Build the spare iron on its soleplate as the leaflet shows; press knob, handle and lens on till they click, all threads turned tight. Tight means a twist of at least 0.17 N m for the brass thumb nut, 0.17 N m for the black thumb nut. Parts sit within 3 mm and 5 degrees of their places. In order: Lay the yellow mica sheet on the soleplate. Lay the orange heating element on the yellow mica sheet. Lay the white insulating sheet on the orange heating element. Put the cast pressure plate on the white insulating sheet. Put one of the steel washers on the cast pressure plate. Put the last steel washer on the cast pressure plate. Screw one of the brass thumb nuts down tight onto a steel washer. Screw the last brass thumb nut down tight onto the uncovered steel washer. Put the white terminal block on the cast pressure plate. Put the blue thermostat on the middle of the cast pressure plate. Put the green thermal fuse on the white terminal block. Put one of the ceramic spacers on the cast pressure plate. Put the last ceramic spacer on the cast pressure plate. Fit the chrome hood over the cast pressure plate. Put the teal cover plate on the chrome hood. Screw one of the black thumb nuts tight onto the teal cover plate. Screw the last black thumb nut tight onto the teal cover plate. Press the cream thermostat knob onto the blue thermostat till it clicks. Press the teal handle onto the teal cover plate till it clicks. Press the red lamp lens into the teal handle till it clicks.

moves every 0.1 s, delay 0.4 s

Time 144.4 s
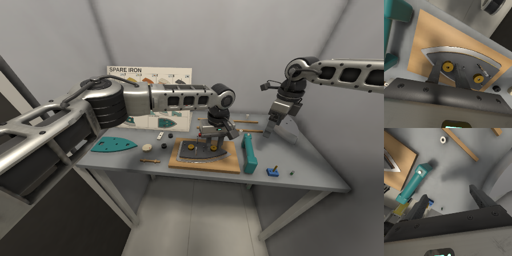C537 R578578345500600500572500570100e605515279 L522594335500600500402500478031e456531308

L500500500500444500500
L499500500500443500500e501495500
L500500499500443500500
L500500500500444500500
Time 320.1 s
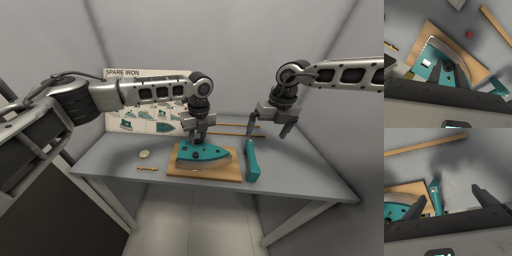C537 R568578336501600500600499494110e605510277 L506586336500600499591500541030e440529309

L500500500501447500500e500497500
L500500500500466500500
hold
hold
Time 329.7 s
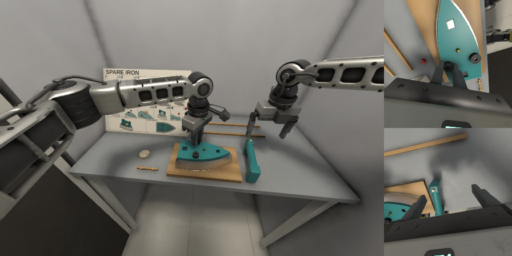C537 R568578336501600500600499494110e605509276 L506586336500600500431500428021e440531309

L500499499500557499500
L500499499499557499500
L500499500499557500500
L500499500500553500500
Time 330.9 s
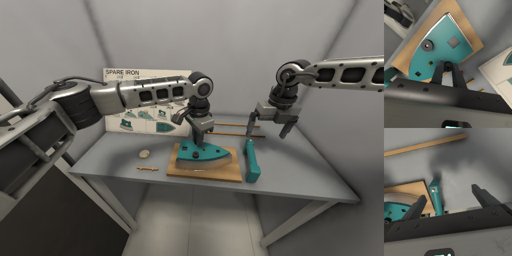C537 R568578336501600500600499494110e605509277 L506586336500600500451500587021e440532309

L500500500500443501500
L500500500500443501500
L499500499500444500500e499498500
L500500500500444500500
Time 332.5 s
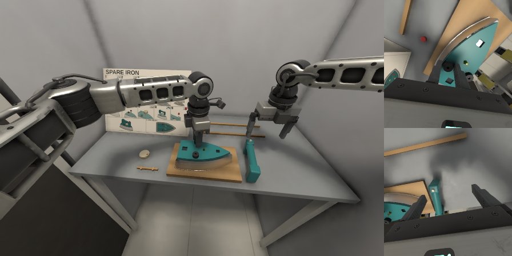C537 R568578336501600500600499495110e605509277 L506586336500600499531499405030e440531309

L500501499500443500500e499498500
L500500500500443500500
L500499500500444501500
L500500500500444501500
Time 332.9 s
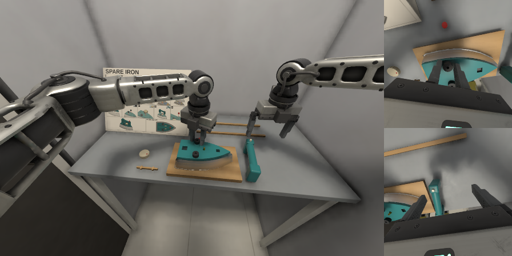C537 R568578336501600500600499494110e605509276 L506585336499600499591500459030e440529309

L500500500501443500500e500496500
L500500500501443500500
L500500500500443500500
L500500500500444500500
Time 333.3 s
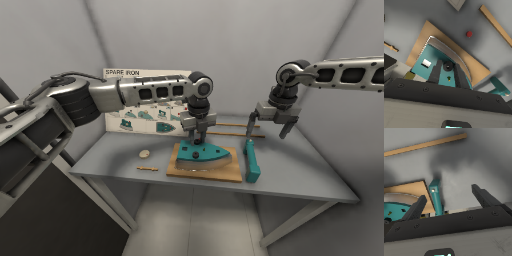C537 R568578336501600500600499494110e605509277 L506586336500600499591501541030e440530309

L500500500500447501500e502495500
L500500500500466501500
hold
hold
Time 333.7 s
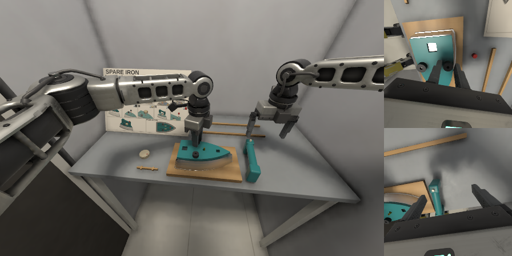C537 R568578336501600500600499495110e605509277 L506585336500600500531500595030e440528309

hold
L500500500500522499486
L500500500500543499500
L500500500500552500500
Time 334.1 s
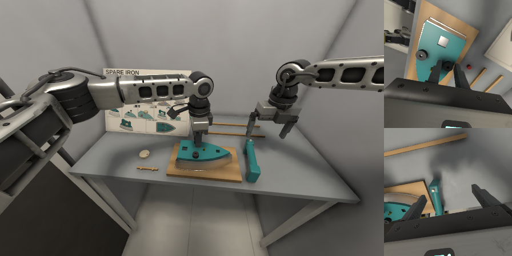C537 R568578336501600500600499494110e605509277 L506586336499600500491500600030e440527309

L500500500500553500500e500502500
L500500500500553500500
L500500500499553500500
L500500501499553499500e500501500
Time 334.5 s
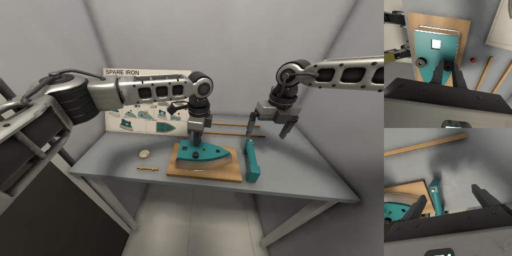C537 R568578336501600500600499495110e605509277 L506586336500600500531500595021e440528309

L500500501500553499500
L500500501500553499500
L500500501500553500500e501500500
L500500501500553500500
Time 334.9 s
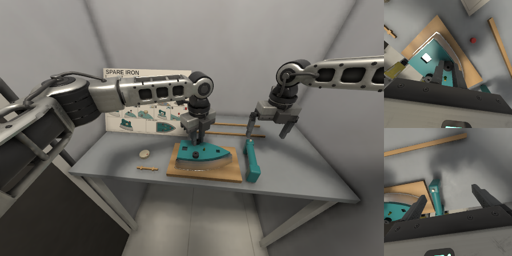C537 R568578336501600500600499495110e605509277 L506586336500600499589501545021e440530309

L500500501500553499500
L501500501500553499500e500501500
L501500501500553499500
L501500500500553499500
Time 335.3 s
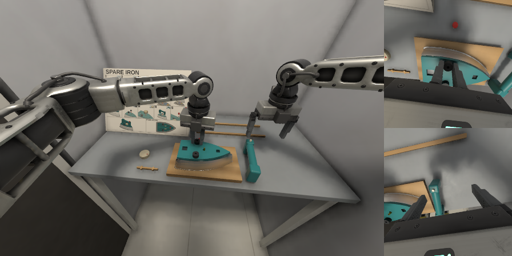C537 R568578336501600500600499494110e605509277 L506586336500600499595500469021e440530309

L501500500500553499500e500498500
L501500500500553499500
L501500500500553499500
L501500500499553499500
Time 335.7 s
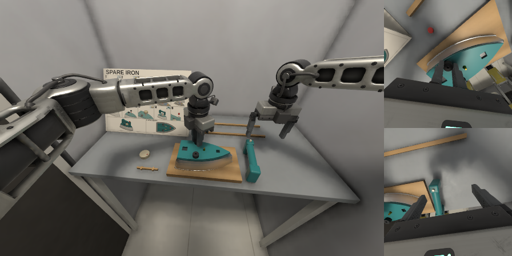C537 R568578336501600500600499494110e605509277 L506586336499600499546500411021e440531309

L501500500499553499500
L501500500500553499500e500498500
L501500500500553500500
L501500499500553500500
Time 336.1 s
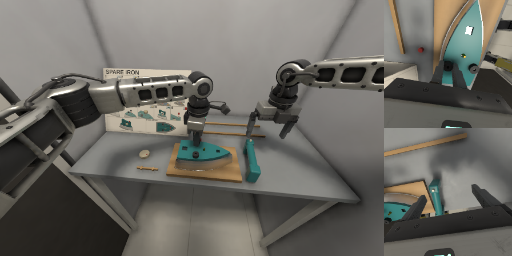C537 R568578336501600500600499495110e605509277 L506586336500600500470500405021e440531309

L501499499500553499500
L501499499500553499500
L500499499499553499500e500498500
L500499499499553500500
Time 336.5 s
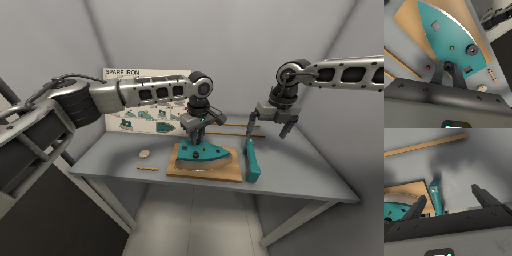C537 R568578336501600500600499494110e605509277 L506586337500600500411499454021e440531309

L500499499500553500500
L500499499500553499500
L500499499500549499500
L500499499499531500500
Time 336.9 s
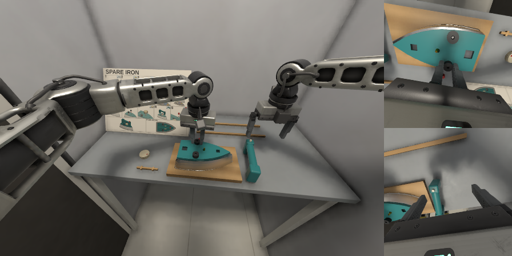C537 R568578336501600500600499494110e605509276 L506586336500600500404500529021e440531309

L500499500499512500500
hold
hold
hold
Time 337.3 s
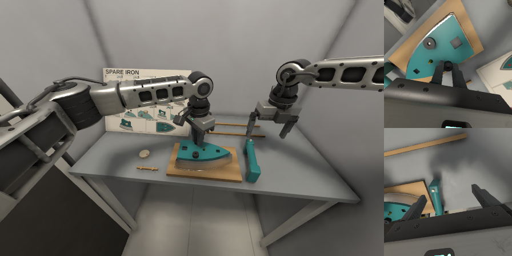C537 R568578336501600500600499495110e605509276 L506586336500600500448500585021e440532309

hold
L500499499
L500498499
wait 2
L500498499500478500510e500496500
L500498499500456500500
L499499500500448501500
L499501500500448501500e500499500
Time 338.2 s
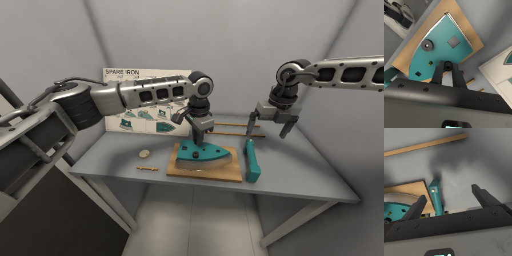C537 R568578336501600500600499494110e605509276 L506586336500600499452500588021e440532309

L500501500500447501500
L500500500500447500500
L500501500500447500500e500498500
L500500500500447501500
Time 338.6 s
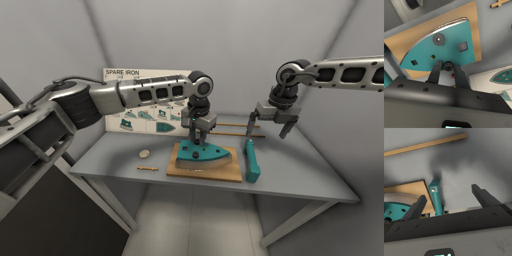C537 R568578336501600500600499494110e605509277 L506585336500600499415500553031e440532309

L500499500500447501500
L500500500500447500500
L499500500500447500500e499498500
L500500500500447501500
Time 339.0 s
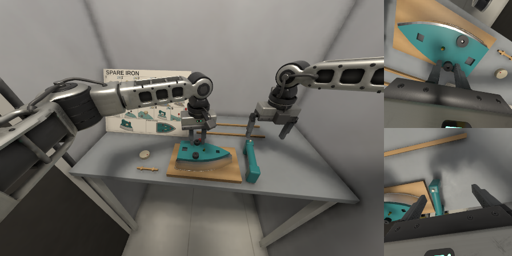C537 R568579336501600500600499495110e605510277 L506586336500600499402500478031e440532309

L500500500500447501500
L500500500500447501500e501499500
Re500503500 L500500500500447501500
L500500500501447500500e500496500
